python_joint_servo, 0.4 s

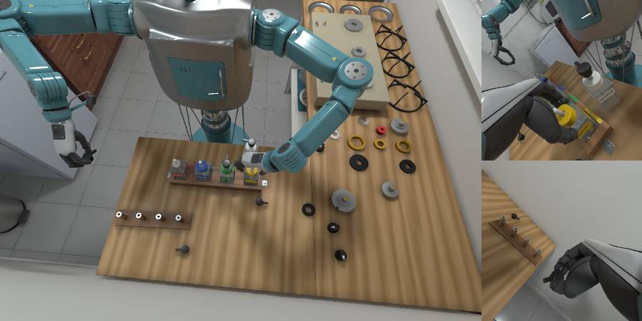R joints 126 66 -119 119 70 -58 54, 499 -286 228, 0 0 -100, 99 11 0, 19, tips 15 29 124, 24 63 125, 6 64 125. L joints 99 59 -106 98 126 -61 -75, 437 236 129, 0 0 -100, 18 98 0, 54, tips 15 -12 124, 24 -81 125, 6 -81 125. Torso joints 314. Base. Camera 765 232 893, -42 -5 -90, -12 99 1
right.servo_j([2.199, 1.153, -2.069, 2.082, 1.222, -1.011, 0.942])
right.gripper.move(0.019)
right.move_thumb(0.015, 0.029, 0.124)
right.move_index(0.024, 0.063, 0.125)
right.move_middle(0.006, 0.064, 0.125)
left.servo_j([1.728, 1.028, -1.848, 1.713, 2.193, -1.072, -1.308])
left.gripper.move(0.054)
left.move_thumb(0.015, -0.012, 0.124)
left.move_index(0.024, -0.081, 0.125)
left.move_middle(0.006, -0.081, 0.125)
torso.move(0.314)
base.move(0.000, 0.000, 0.000)

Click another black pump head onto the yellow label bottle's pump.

right.servo_j([2.201, 1.153, -2.069, 2.083, 1.224, -1.014, 0.941])
right.gripper.move(0.004)
right.move_thumb(0.016, 0.045, 0.119)
right.move_index(0.022, 0.054, 0.122)
right.move_middle(0.006, 0.056, 0.122)
left.servo_j([1.868, 1.204, -2.019, 2.045, 1.686, -0.663, -0.310])
